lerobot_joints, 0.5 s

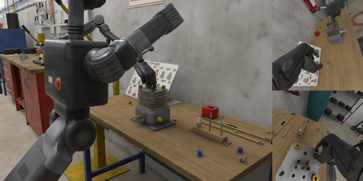R joints 124 1 -114 105 -68 102 17, 378 -50 970, 25 -5 -97, -20 -98 0, 10, tips 14 30 123, 15 64 125, 6 45 63, -10 42 56, -22 41 51. L joints 111 77 -77 96 120 -89 -33, 411 365 1112, 0 0 -100, -50 87 0, 14, tips 16 -27 124, 15 -68 125, 6 -44 74, -10 -41 66, -22 -39 60. Torso joints 251. Base. Camera -352 -892 1233, 58 78 -24, 80 -60 -1
{"right_j1.pos": 124.5, "right_j2.pos": 1.2, "right_j3.pos": -113.8, "right_j4.pos": 104.8, "right_j5.pos": -67.8, "right_j6.pos": 101.9, "right_j7.pos": 17.4, "right_grip.pos": 10, "right_thumb_x.pos": 14.0, "right_thumb_y.pos": 29.9, "right_thumb_z.pos": 123.4, "right_index_x.pos": 15.4, "right_index_y.pos": 64.2, "right_index_z.pos": 125.2, "right_middle_x.pos": 6.2, "right_middle_y.pos": 45.2, "right_middle_z.pos": 62.6, "right_ring_x.pos": -9.9, "right_ring_y.pos": 42.5, "right_ring_z.pos": 55.9, "right_little_x.pos": -21.8, "right_little_y.pos": 41.4, "right_little_z.pos": 50.6, "left_j1.pos": 111.2, "left_j2.pos": 77.0, "left_j3.pos": -76.6, "left_j4.pos": 96.0, "left_j5.pos": 119.7, "left_j6.pos": -88.8, "left_j7.pos": -33.1, "left_grip.pos": 15, "left_thumb_x.pos": 15.5, "left_thumb_y.pos": -26.6, "left_thumb_z.pos": 124.3, "left_index_x.pos": 15.3, "left_index_y.pos": -67.6, "left_index_z.pos": 125.4, "left_middle_x.pos": 6.4, "left_middle_y.pos": -43.7, "left_middle_z.pos": 74.1, "left_ring_x.pos": -9.8, "left_ring_y.pos": -40.6, "left_ring_z.pos": 65.6, "left_little_x.pos": -21.6, "left_little_y.pos": -38.7, "left_little_z.pos": 59.9, "t1.pos": 250.9, "forward.pos": 0.0, "left.pos": 0.0, "turn_left.pos": 0.0}

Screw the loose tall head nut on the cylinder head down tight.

{"right_j1.pos": 128.7, "right_j2.pos": 17.6, "right_j3.pos": -113.9, "right_j4.pos": 132.6, "right_j5.pos": -104.1, "right_j6.pos": 84.9, "right_j7.pos": -24.0, "right_grip.pos": 13, "right_thumb_x.pos": 15.1, "right_thumb_y.pos": 27.2, "right_thumb_z.pos": 124.4, "right_index_x.pos": 15.5, "right_index_y.pos": 66.3, "right_index_z.pos": 125.2, "right_middle_x.pos": 6.2, "right_middle_y.pos": 44.7, "right_middle_z.pos": 69.2, "right_ring_x.pos": -9.9, "right_ring_y.pos": 40.4, "right_ring_z.pos": 63.6, "right_little_x.pos": -20.9, "right_little_y.pos": 39.4, "right_little_z.pos": 57.2, "left_j1.pos": 111.2, "left_j2.pos": 76.9, "left_j3.pos": -76.5, "left_j4.pos": 96.0, "left_j5.pos": 119.7, "left_j6.pos": -88.9, "left_j7.pos": -33.1, "left_grip.pos": 14, "left_thumb_x.pos": 15.5, "left_thumb_y.pos": -26.3, "left_thumb_z.pos": 124.5, "left_index_x.pos": 15.2, "left_index_y.pos": -67.6, "left_index_z.pos": 124.9, "left_middle_x.pos": 6.4, "left_middle_y.pos": -43.2, "left_middle_z.pos": 73.5, "left_ring_x.pos": -9.8, "left_ring_y.pos": -40.6, "left_ring_z.pos": 65.4, "left_little_x.pos": -21.5, "left_little_y.pos": -38.6, "left_little_z.pos": 59.9, "t1.pos": 250.6, "forward.pos": -0.1, "left.pos": 0.1, "turn_left.pos": 0.0}
